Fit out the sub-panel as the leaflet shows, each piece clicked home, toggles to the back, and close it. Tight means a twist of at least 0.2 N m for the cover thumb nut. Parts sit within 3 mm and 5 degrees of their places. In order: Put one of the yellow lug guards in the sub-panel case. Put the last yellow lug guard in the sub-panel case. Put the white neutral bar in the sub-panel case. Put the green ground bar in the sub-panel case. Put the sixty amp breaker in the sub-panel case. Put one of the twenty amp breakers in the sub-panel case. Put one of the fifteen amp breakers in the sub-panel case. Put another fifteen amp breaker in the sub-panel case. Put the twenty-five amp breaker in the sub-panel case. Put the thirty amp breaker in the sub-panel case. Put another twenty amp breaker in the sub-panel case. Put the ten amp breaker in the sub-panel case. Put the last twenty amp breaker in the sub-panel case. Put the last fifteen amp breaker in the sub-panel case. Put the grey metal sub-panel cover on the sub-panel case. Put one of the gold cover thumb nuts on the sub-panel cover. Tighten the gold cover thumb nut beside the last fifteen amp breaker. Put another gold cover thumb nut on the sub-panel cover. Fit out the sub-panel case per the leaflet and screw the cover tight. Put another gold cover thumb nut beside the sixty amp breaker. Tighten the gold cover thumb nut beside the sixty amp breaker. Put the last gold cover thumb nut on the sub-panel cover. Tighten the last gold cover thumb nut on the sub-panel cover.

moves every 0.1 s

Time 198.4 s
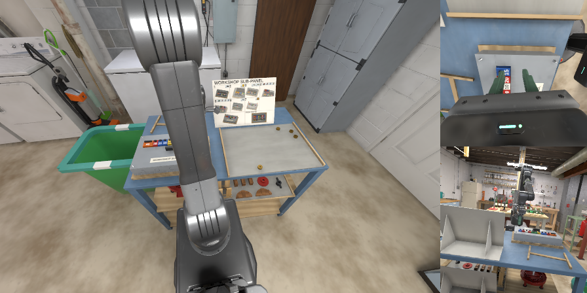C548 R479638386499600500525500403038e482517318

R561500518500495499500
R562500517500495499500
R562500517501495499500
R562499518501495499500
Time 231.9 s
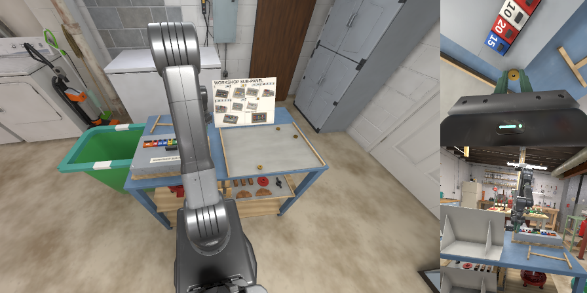C548 R476649407500600500432500573023e477528339

R501499499500555500500
R501499499500556499500
R501499499500556499500
R501500499500555500500
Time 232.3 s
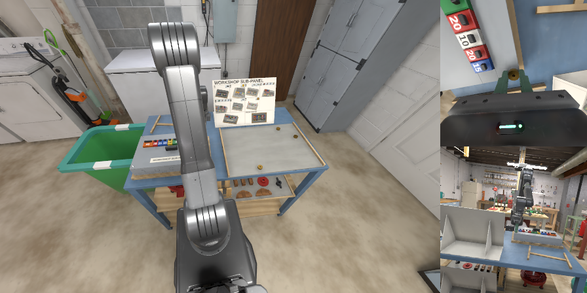C548 R476649407500600500510500600023e477528339

R501500499500555500500
R501499499500556499500
R501499499500554499500
R501499499500544499500
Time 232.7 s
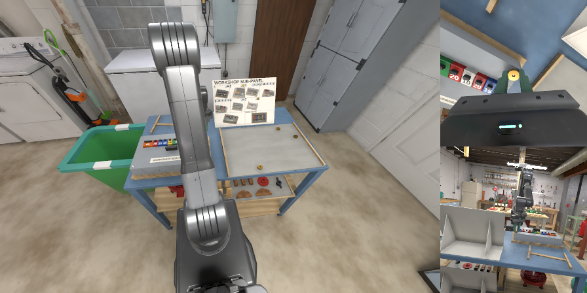C548 R476650407500600500579500561023e477528339

R501499499500531500500
R501499499500517500500
hold
hold
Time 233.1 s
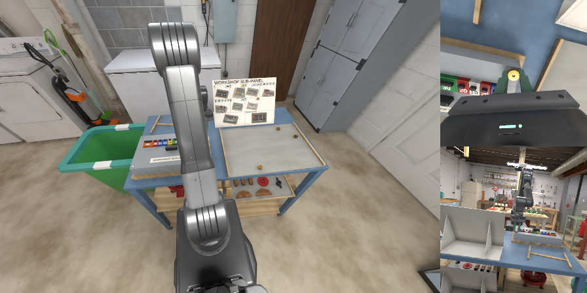C548 R476650407500600500590500543023e477528339

R500499499500500500510
hold
hold
hold
R501500499500497500500
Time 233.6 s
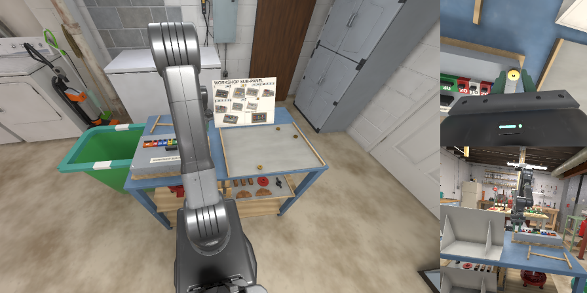C548 R476649407500600500590500543033e477528339

R500500499500488500500
R500499499500476500500
R500499499500461500500
R500499499500449500500
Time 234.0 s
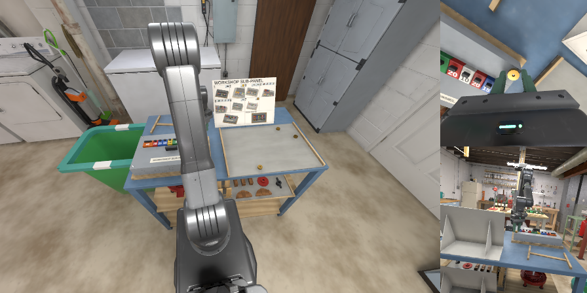C548 R476649407500600499562500579033e477528339

R500500499500445500500
R500500499500444500500
R500499499500444500500
R500499499500444501500
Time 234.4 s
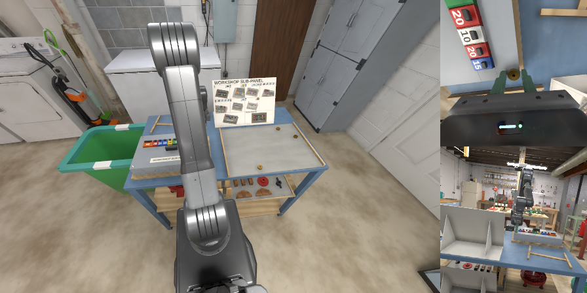C548 R476650407500600500481500598033e477528339

R501499499500444501500
R501499499500444500500
R500499499500444500500
R500500500500443500500
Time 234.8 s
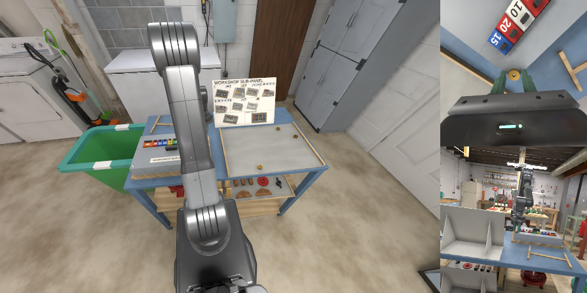C548 R476649407500600500413500550033e477528339

R500500500500444500500
R500499499500444500500
R500499499500444500500
R500499499500444500500
